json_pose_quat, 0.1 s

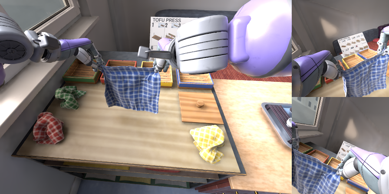R 504 -36 288, 27 21 -94, 96 -7 26, 0, tips 15 42 124, 22 50 125, 4 47 125, -13 47 122. L 518 151 278, 10 -40 -91, -97 16 -17, 0, tips 14 -48 123, 23 -53 126, 6 -52 126, -13 -47 122. Base. Head 0 50. Camera 172 0 539, 64 0 -77, 0 -100 0
{"right": {"position": [0.504, -0.036, 0.288], "rotation": [0.019, 0.711, 0.682, 0.171], "gripper": 0.000, "thumb": [0.015, 0.042, 0.124], "index": [0.022, 0.050, 0.125], "middle": [0.004, 0.047, 0.125], "ring": [-0.013, 0.047, 0.122]}, "left": {"position": [0.518, 0.151, 0.278], "rotation": [0.092, 0.620, -0.756, 0.189], "gripper": 0.000, "thumb": [0.014, -0.048, 0.123], "index": [0.023, -0.053, 0.126], "middle": [0.006, -0.052, 0.126], "ring": [-0.013, -0.047, 0.122]}, "base": [0.000, 0.000, 0.000], "head": [0.002, 0.872]}

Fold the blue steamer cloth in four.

{"right": {"position": [0.503, -0.035, 0.284], "rotation": [0.017, 0.703, 0.692, 0.165], "thumb": [0.022, 0.082, 0.099], "index": [0.018, 0.024, 0.111], "middle": [0.006, 0.034, 0.117]}, "left": {"position": [0.516, 0.154, 0.280], "rotation": [0.027, 0.640, -0.748, 0.174], "thumb": [0.021, -0.085, 0.100], "index": [0.018, -0.024, 0.111], "middle": [0.005, -0.037, 0.118]}, "head": [0.001, 0.872]}
